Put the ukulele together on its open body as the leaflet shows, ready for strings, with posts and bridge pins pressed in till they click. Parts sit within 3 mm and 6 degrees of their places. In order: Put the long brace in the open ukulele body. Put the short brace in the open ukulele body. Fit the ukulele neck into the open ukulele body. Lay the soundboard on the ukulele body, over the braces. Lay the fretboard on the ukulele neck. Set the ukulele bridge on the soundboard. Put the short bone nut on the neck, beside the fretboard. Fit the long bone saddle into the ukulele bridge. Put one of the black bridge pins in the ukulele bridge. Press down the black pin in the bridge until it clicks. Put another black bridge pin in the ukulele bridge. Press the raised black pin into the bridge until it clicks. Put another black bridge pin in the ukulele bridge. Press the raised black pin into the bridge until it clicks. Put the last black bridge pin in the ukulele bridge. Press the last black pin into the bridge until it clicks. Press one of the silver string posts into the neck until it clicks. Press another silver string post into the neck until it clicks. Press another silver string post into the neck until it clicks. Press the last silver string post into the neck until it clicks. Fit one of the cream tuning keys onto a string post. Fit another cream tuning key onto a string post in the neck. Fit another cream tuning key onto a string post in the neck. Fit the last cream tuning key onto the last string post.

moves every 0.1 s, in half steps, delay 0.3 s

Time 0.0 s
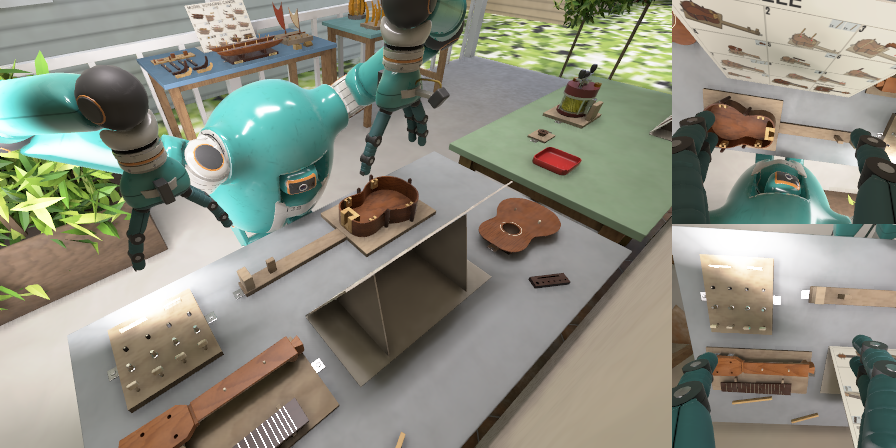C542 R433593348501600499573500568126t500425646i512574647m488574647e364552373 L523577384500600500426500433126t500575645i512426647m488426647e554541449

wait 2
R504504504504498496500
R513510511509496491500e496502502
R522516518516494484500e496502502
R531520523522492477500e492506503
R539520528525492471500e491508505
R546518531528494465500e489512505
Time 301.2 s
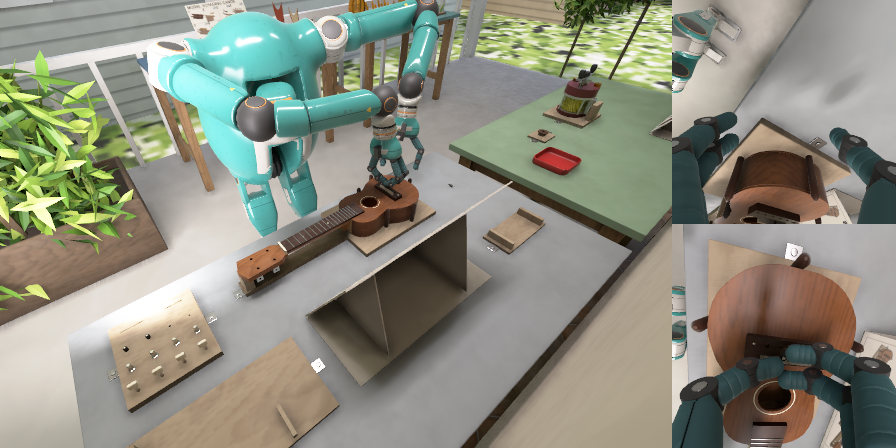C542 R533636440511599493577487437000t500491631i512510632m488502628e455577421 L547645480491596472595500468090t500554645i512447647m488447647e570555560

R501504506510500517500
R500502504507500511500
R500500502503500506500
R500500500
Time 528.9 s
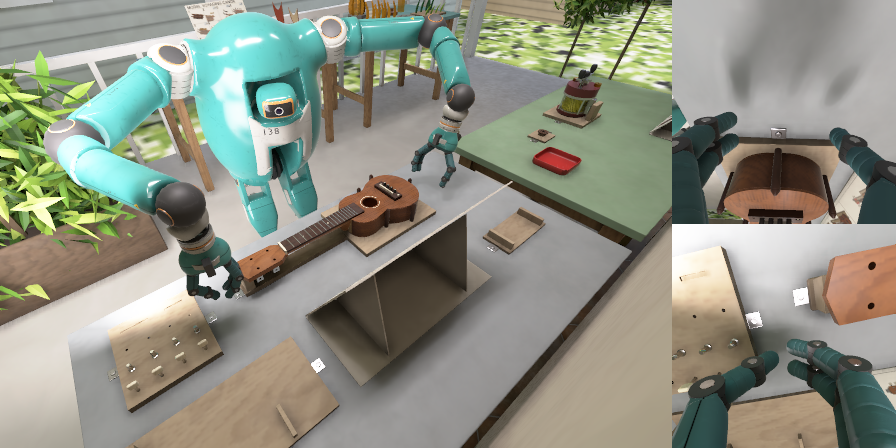C542 R434638350500600500587500550003t500489643i512509645m488509645e372574392 L568646463476596484557500418090t500554645i512447647m488447647e575565543

R482526486
R493516495498498500500
hold
hold
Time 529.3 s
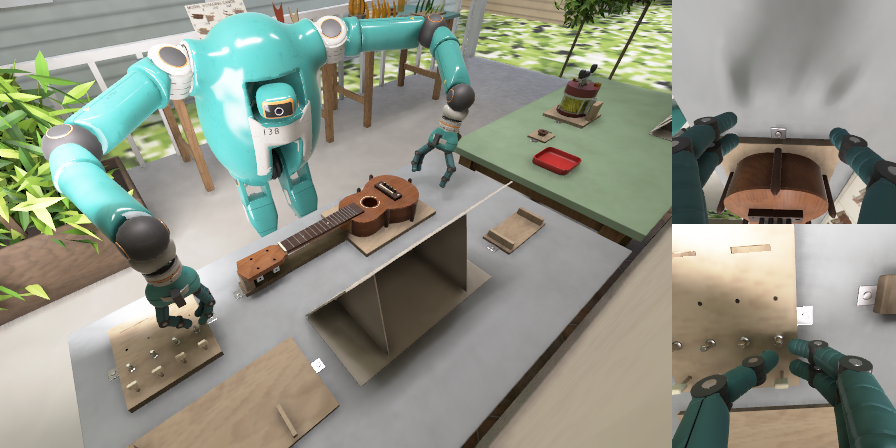C542 R422645340500600500580500559011t500485645i512513646m488513646e370577393 L568646463476596484557500418090t500554645i512447647m488447647e575565543

hold
R502510500
R502518500502500500500
R500520500
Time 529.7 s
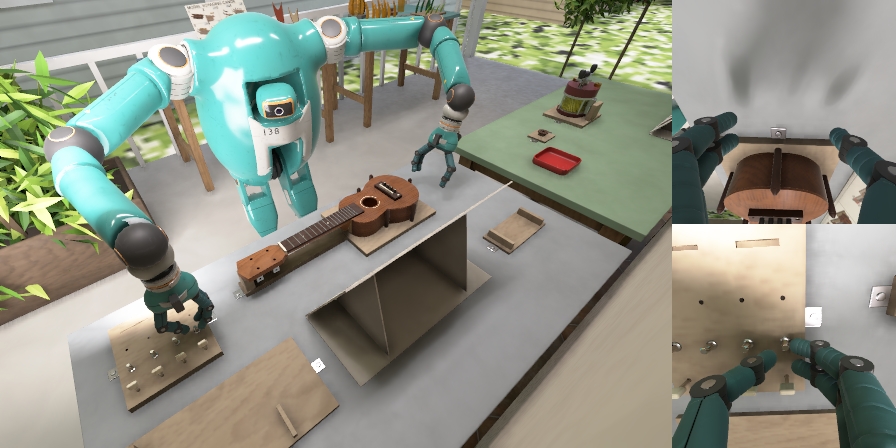C542 R421647339500600499580500560013t500484646i512514646m488515646e370578393 L568646463476596484557500418090t500554645i512447647m488447647e575565543

R500516500
hold
R500502500
Rt500504500i500496500m500496500
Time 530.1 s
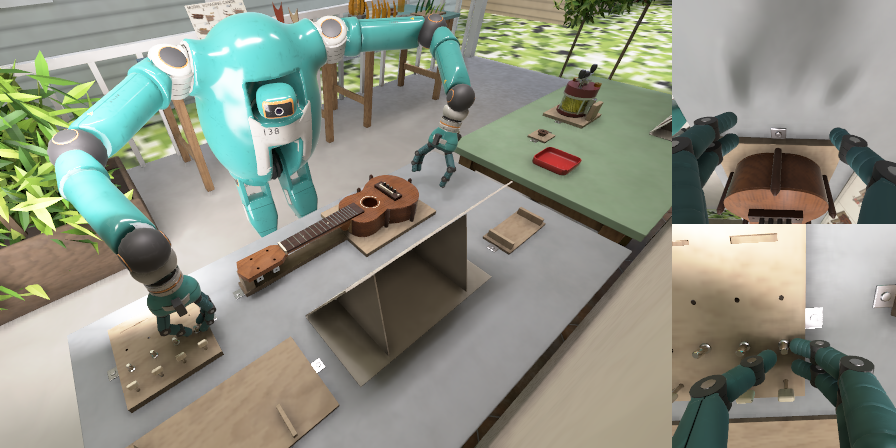C542 R421650339500600500580500560013t500484646i512514646m488515646e371579393 L568646463476596484557500418090t500554645i512447647m488447647e575565543

Rt500505500i500495500m500495500
Rt500505500i500495500m500495500
Rt500505500i500495500m500495500
Rt500505500i500495500m500495500
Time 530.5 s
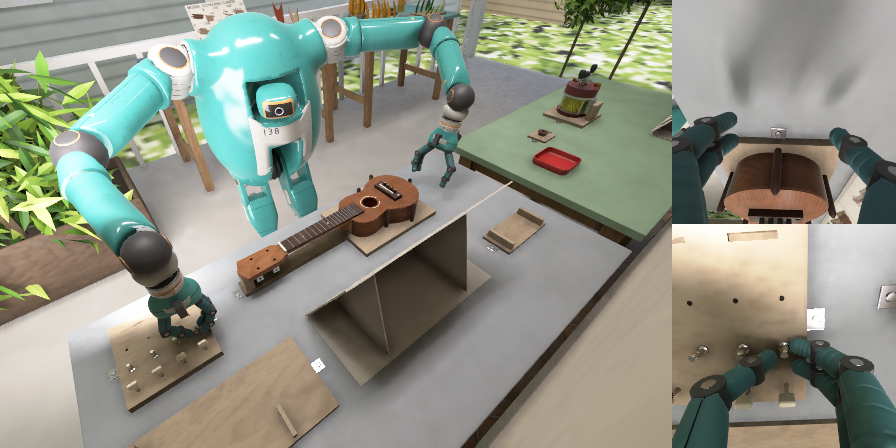C542 R421651339500600500580500560012t500485646i512513647m488514647e371580393 L568646463476596484557500418090t500554645i512447647m488447647e575565543

Rt500500499i500500499m500495500
Rt500503498i500497498m500498499
Rt500508496i500493497m500496498
Rt500513494i500489496m500494496
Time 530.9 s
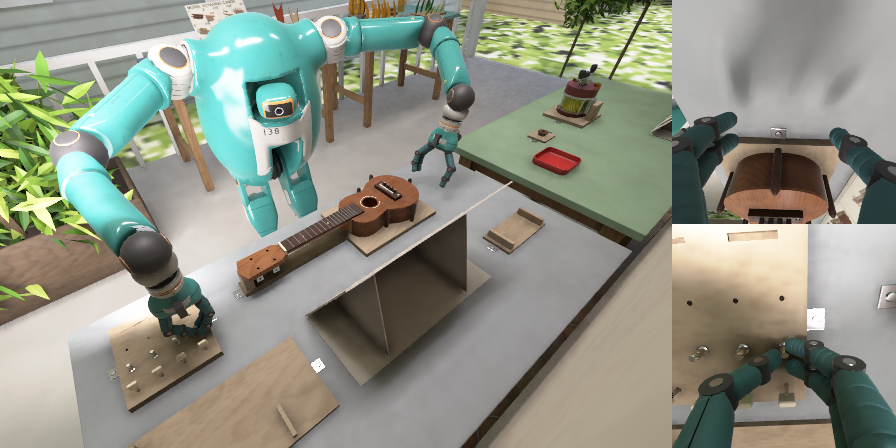C542 R421651339500600500580500560001t500490646i512509647m488508647e371580393 L568646463476596484557500418090t500554645i512447647m488447647e575565543

Rm500494497
R500498500i500488495
R500492500t500509496i500487494
R500484500
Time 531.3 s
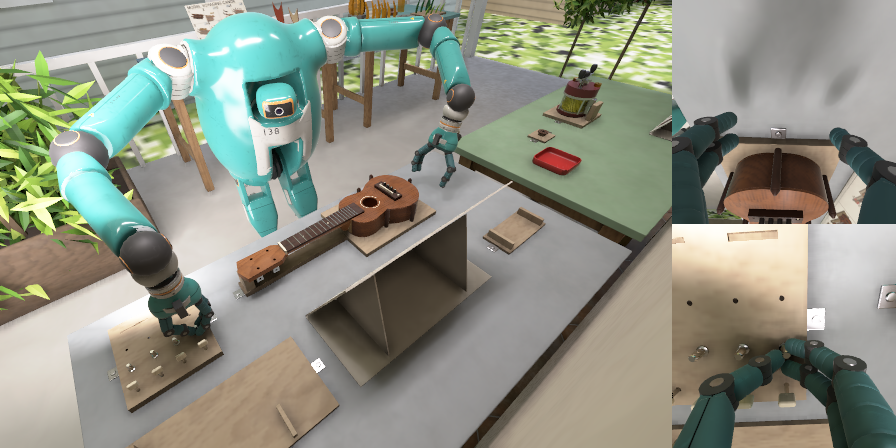C542 R421651339500600500580500560000t500493644i512509647m488503645e371580393 L568646463476596484557500418090t500554645i512447647m488447647e575565543

R500480500
R500484500
R500492500
hold
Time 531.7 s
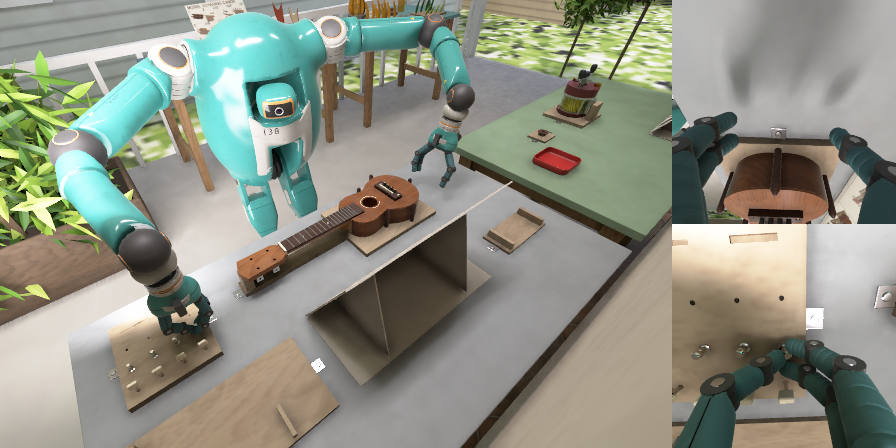C542 R421650339500600500580500560000t500493644i512509647m488502644e370579393 L568646463476596484557500418090t500554645i512447647m488447647e575565543

hold
R502480504
R509460511
R524444531502500498500
